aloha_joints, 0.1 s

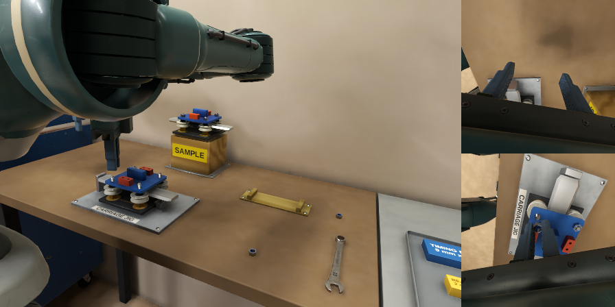R joints 88 11 -100 121 -97 82 -8, 272 17 109, 0 0 -100, 88 48 0, 12. L joints 98 53 -103 120 -88 82 -39, 387 201 152, 0 0 -100, 97 -26 0, 70. Torso joints 419. Base. Camera -208 -482 365, 87 38 -32, 41 -91 6
[1.717, 0.928, -1.789, 2.098, -1.543, 1.439, -0.672, 0.64, 1.533, 0.193, -1.740, 2.109, -1.693, 1.438, -0.144, 0.11, 0.419, 0.000, 0.000, 0.000]

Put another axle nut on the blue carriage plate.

[1.717, 0.929, -1.789, 2.099, -1.543, 1.439, -0.672, 0.64, 1.513, 0.170, -1.761, 2.092, -1.720, 1.428, -0.143, 0.00, 0.419, 0.000, 0.000, 0.000]
